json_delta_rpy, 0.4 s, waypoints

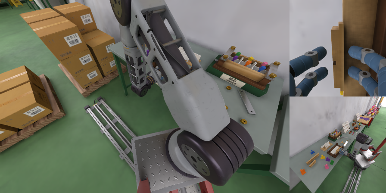R 780 -78 77, 55 -83 0, 0 0 -100, 32, tips 18 -24 147, 18 24 146, -18 24 147, -18 -24 147. Base. Camera 292 175 520, 54 -12 -83, -21 -98 0

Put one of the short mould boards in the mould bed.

{"arm": {"position": {"x": 3.1, "y": -4.7, "z": -1.0}, "grip": 0.25, "thumb": {"thumb_x": 0.0, "thumb_y": 1.9, "thumb_z": 0.0}, "index": {"index_x": 0.0, "index_y": -1.4, "index_z": 0.0}, "middle": {"middle_x": 0.0, "middle_y": -2.0, "middle_z": 0.0}, "ring": {"ring_x": 0.0, "ring_y": 2.0, "ring_z": 0.0}}, "base": {"forward": 0.1, "left": 0.1, "turn_left": 0.0}}
